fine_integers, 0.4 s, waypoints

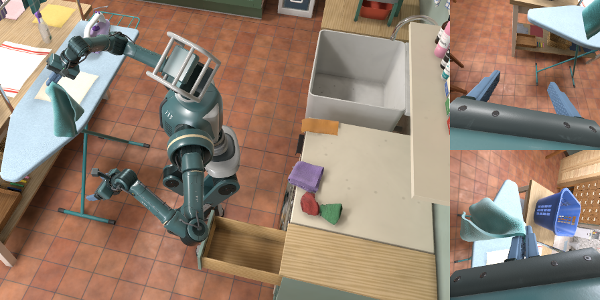R 565 -69 1259, 69 9 -71, 71 10 70, 4. L 417 301 1049, 64 -36 -67, -50 -87 0, 90. Base. Camera 62 1269 2458, -8 -61 -79, -99 13 0
56529,-6873,125946,16599,18958,7675,377,41659,30061,104869,26096,-6961,11553,8969,0,0,0

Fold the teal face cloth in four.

56526,-6845,125958,16564,18979,7570,653,41652,30076,104869,26093,-6958,11552,8968,0,2,589
